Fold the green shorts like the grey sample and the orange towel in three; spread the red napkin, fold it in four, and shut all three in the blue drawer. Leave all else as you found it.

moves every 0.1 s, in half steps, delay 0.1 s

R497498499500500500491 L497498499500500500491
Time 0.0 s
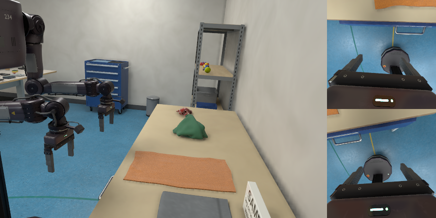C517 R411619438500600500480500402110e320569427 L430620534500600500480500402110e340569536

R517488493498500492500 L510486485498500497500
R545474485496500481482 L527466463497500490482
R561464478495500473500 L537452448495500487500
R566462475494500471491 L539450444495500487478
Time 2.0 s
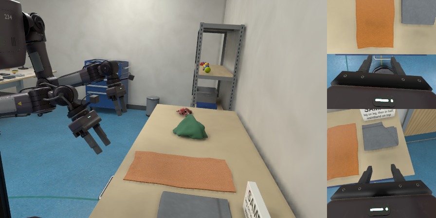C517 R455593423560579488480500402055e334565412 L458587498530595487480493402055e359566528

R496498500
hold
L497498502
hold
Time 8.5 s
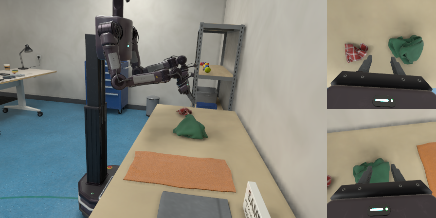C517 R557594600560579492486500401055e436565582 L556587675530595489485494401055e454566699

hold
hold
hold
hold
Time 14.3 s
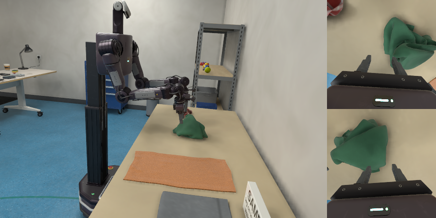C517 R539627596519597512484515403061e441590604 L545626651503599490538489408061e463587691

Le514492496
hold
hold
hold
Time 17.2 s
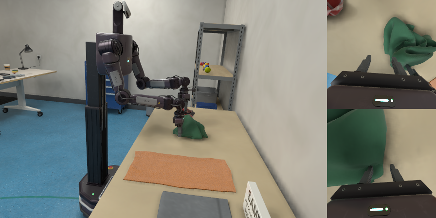C517 R538652596512599498480501402050e441590593 L545626651503599490538489408061e465586692

hold
hold
R498500501
R498502501
hold
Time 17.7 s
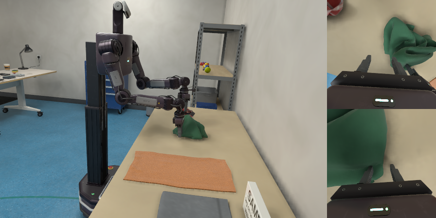C517 R538653596512599498480501402050e441590593 L545626651503599490538489408061e465586692

R498500501498500501491
hold
hold
hold
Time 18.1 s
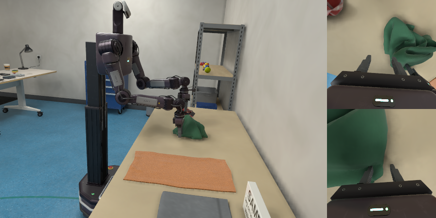C517 R538653596511599498480500402050e442590593 L545626651503599490538489408061e465586692

hold
R497502499
R497502499500500500492
hold
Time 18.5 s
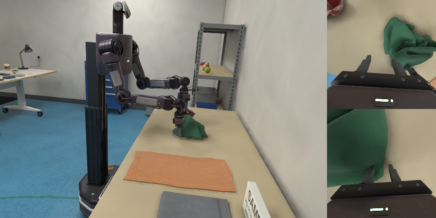C517 R538653596511599498480500402035e442590593 L545626651503599490538489408061e465586692

R498500501500500500492
hold
R498500501500500500490
hold
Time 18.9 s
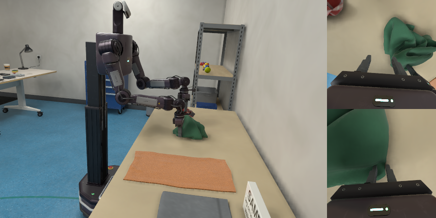C517 R538653596511599498480500402019e442590593 L545626651503599490538489408061e465586692

R500502500
hold
R497502499499500498493
hold
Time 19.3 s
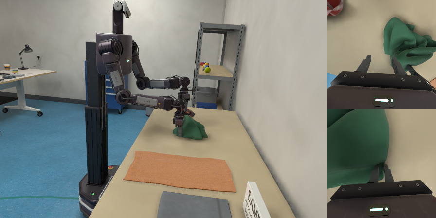C517 R539654596511599498480500402010e442590593 L545626651503599490538489408061e465586692

hold
hold
R497504499
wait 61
R497500499
R497502499
hold
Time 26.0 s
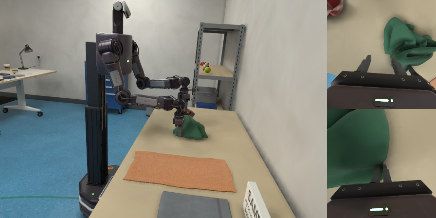C517 R538654596512599498480500402008e442590593 L545626651503599490538489408061e465586691

R497500499
R497500499
R497498499
R497492499
R496484498500500500495
R498474497
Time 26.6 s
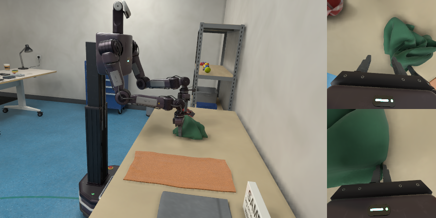C517 R538653596512599498480500402007e441590593 L546626651503599490538489408061e465586691

R497466495
R497460495
R497460495
R498474497
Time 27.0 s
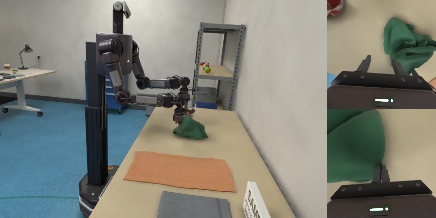C517 R538646594512599498480500402003e441591593 L545626651503599490538489408061e465586692

R497490499
hold
hold
hold
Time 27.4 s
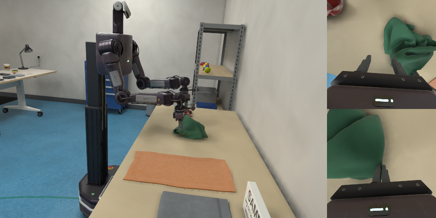C517 R538643594511599498480500402003e441591593 L545626651503599490538489408061e465586692

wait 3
R496492489 L489520497508496493496
R494488478 L482542492514490485492
R493486476 L480546493517488481500
R492486479 L484542493517488481488
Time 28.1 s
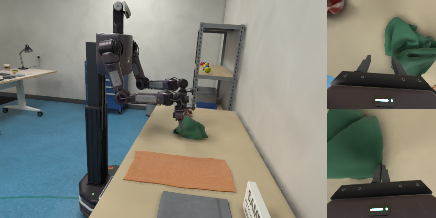C517 R538642591512599498480500402003e440591593 L544631650509600496541492409061e463587693

R494490482 L488542495516488484500
R496492486 L492536495514490485500
L496518498510494489500
L496504500e502500508
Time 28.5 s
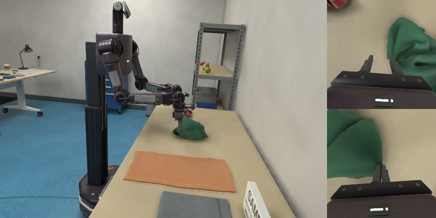C517 R537640587511599498480500402003e440591593 L541640649522597509548497412049e461588696

L497500502500500500495e500502512
R497496499 L496512500506496494500
R496496498 L498526497511492487500
L500534496509494488500
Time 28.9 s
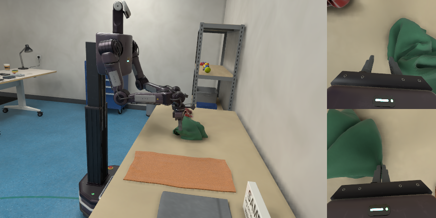C517 R537639587512599498480500402003e440591593 L541642648525596513550499414044e462588698

L501534495
L501528495
L503522494
L506514490
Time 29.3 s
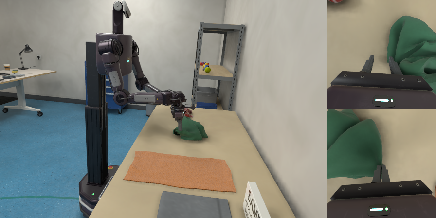C517 R537639586511599498480500402003e440591593 L542650647529594518553500415044e462588695

L507506484
L509502481
L513500479e518488483
L508500486
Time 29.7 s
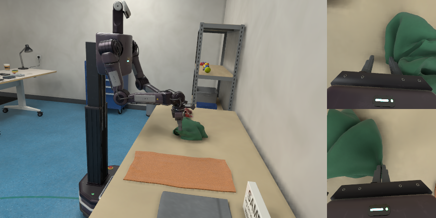C517 R536639587512599498480500402003e440591593 L544652643529594518552500415044e463586690

hold
hold
hold
hold
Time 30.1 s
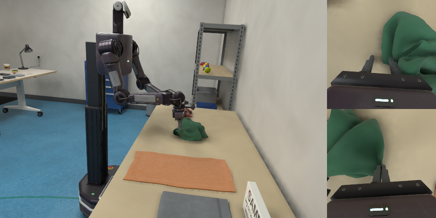C517 R537639586511599498480500402003e440591593 L545652641529594518552500415044e464585689

R498498501
L499496503
hold
hold
hold
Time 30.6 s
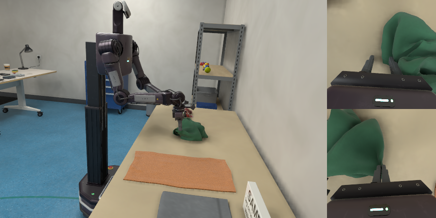C517 R537639586511599498480500402003e440591593 L545652642529594518552500415044e464585690

L502500499
L507502496
L509500495e512492493
L506500499e512494500
L503500501
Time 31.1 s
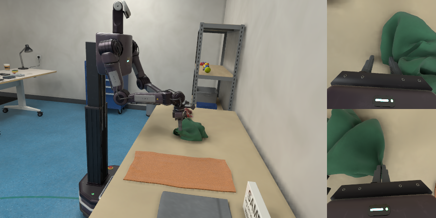C517 R536639586512599498480500402003e440591593 L546653641529594518552500415044e466584688

hold
hold
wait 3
L499500503
L499502503
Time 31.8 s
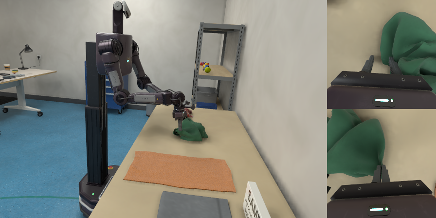C517 R536639586511599498480500402003e440591593 L547653640529594518552500415044e466584689

hold
L498500501500500500489
hold
hold
hold
